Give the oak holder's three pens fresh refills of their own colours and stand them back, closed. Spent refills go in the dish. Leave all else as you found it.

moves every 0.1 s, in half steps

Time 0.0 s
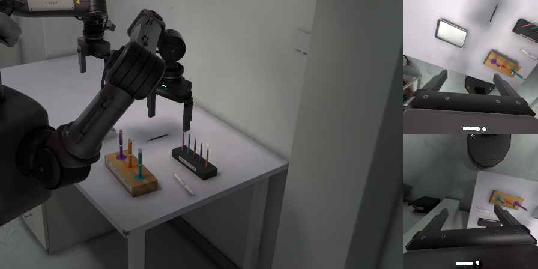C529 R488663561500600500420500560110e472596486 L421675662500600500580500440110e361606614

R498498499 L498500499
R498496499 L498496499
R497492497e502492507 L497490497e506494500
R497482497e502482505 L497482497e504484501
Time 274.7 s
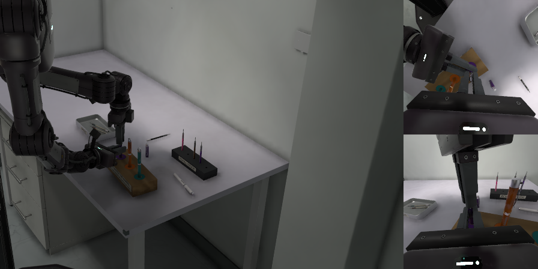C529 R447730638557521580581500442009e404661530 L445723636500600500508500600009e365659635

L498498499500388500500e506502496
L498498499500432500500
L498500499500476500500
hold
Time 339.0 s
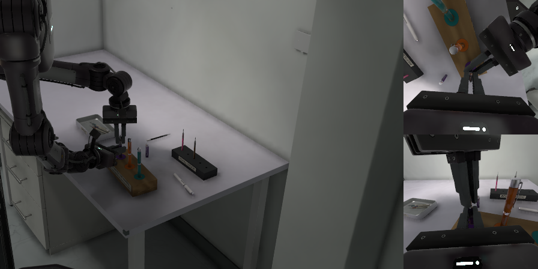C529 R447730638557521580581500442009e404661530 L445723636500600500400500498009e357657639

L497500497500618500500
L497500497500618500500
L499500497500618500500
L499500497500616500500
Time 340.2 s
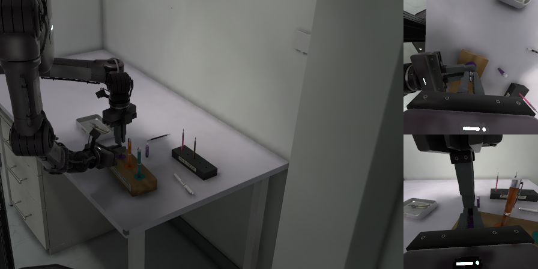C529 R447730638557521580581500442009e404661530 L445723636500600500567500574009e367660644

hold
L497498497500500500510
L496498499500500500507
hold
L499500497
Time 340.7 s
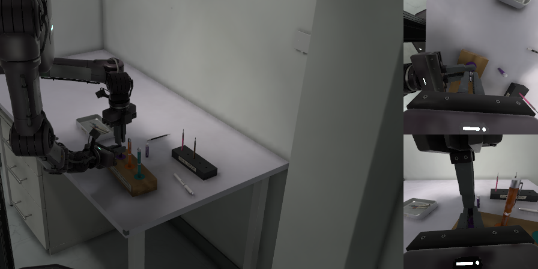C529 R447730638557520580581499442009e404661530 L445723636500600500567500574015e367660644

R501500498 L499500497
hold
L498498499500492500500
L498498499500450500500
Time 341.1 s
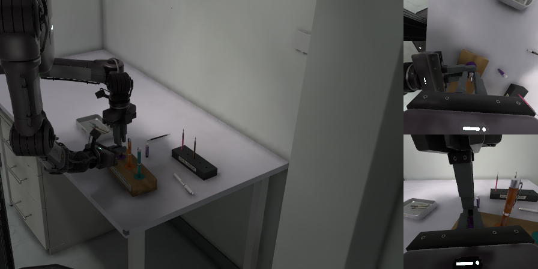C529 R447730638557521580581500442009e404661530 L445723636500600500562500579016e367660643

L499498497500406500500
L499498497500386500500
L499498497501382498500
L498498499501382498500
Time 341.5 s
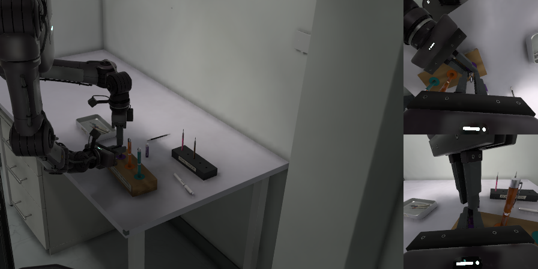C529 R447730638557521580581500442009e404661530 L445723635500600500480500598016e361659640

L500498500500382500500
L498498499500382500500
L499498497500382500500
L499500497500384500500
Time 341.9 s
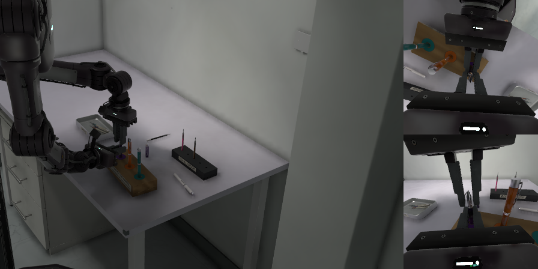C529 R447730638557521580581500442009e404661530 L445723635500600499411501546016e357658639

L498500499502384501500
L498498499502382501500
L500498500501382498500
L501498498501382498500
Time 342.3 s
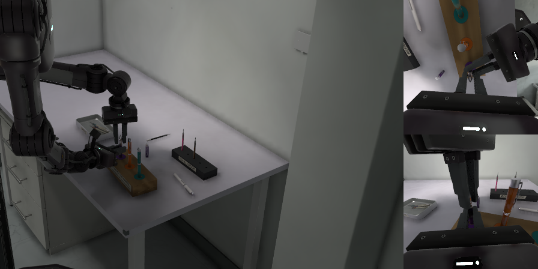C529 R447730638557521580581500442009e404661530 L445723636501600500409500459016e355657639

L499498497500384500500
L498500499500382500500
L498500499500382500500
L498498499500384500500
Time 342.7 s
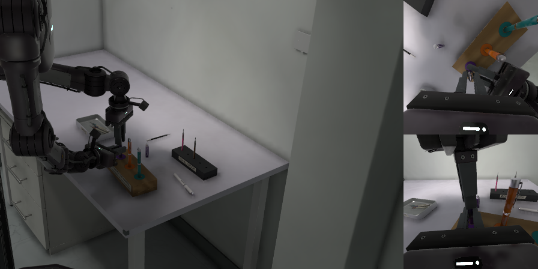C529 R447730638557521580581500442009e404661530 L445723636500600500475500403016e355657639

L499498497500382500500e519506494
L499498497500382500500
L499500497500382500500
L499500502500384500500
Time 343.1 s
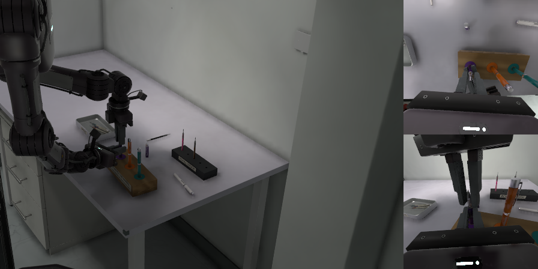C529 R447730638557521580581500442009e404661530 L445723636501600500560500420016e359658637

L498498499500382500500
L498498499500382500500
L498500499500384500500
L499500497500384500500e514502497
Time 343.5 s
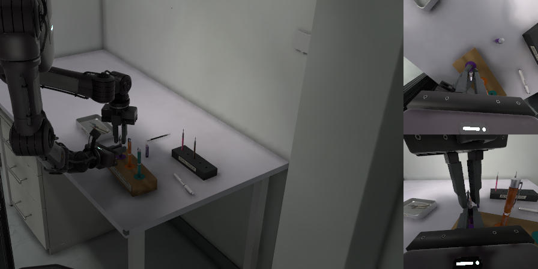C529 R447730638557521580581500442009e404661530 L445723635501600500600499497016e365659634

L498498499499382502500e504500508
L497498501500382500500e500500506
L497498501500390500484e502500501
L498500499500432500500
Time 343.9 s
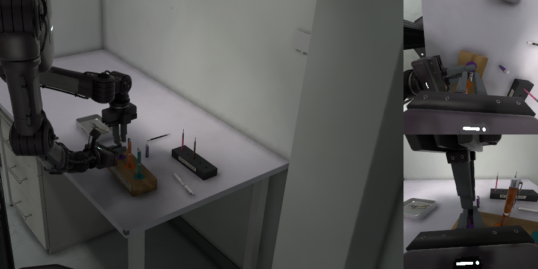C529 R447730638557521580581500442009e404661530 L445723636500600500570500571016e365659635

L499500497500476500500
L499498497
hold
hold
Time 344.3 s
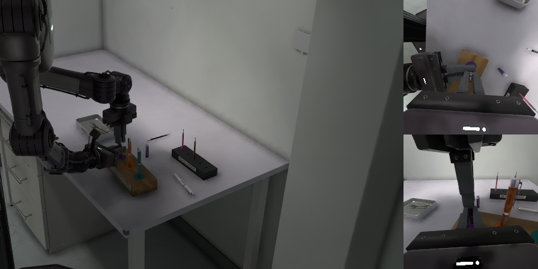C529 R447730638557521580581500442009e404661530 L445723636500600500567500574009e365659634

hold
hold
L499500497500508500500
L499500497500550500500
L498500499500594500500
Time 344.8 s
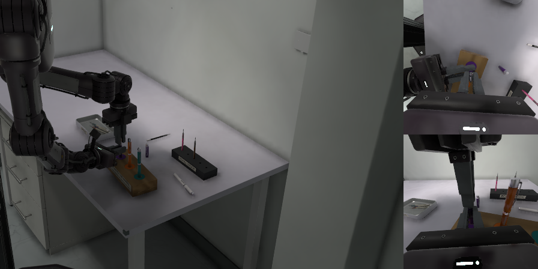C529 R447730638557521580581500442009e404661530 L445723636500600500578500562008e364659635

L498500499500614500500
L498500499500618500500
L499500497500618500500
L497500497500618500500
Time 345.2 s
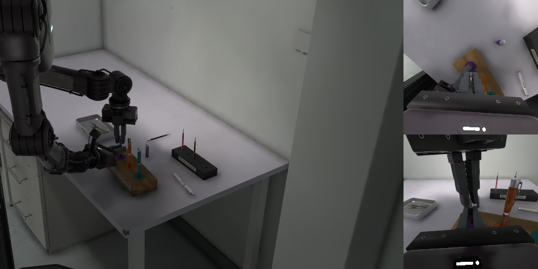C529 R447730638557521580581499442009e404661530 L445723636500600500598500479008e359658638

L496500499500618500500
L496500499500618500500
L496500499500616500500
L496500499500616500500
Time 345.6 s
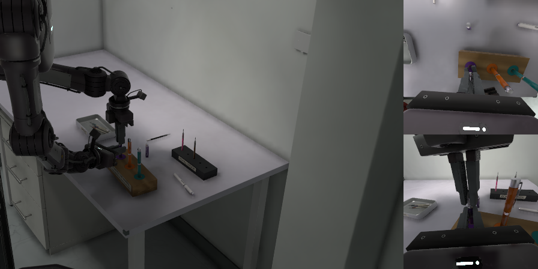C529 R447730638557521580582499442009e404661530 L445723636500600500545500411008e356657639

L496500499500618500500
L499500497502618501500
L499500497502618501500
L498500499500618500500
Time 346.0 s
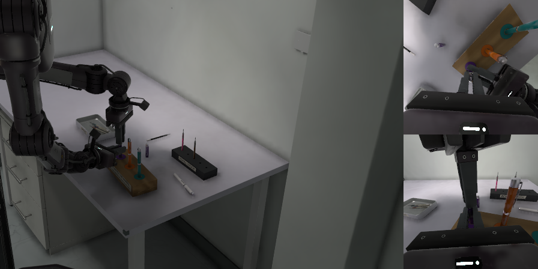C529 R447730638557521580581499442009e404661530 L445723636500600500458500409008e355657639

L496500499500616500500
L498500499500616500500
L498500499500618500500
L498500499502618501500
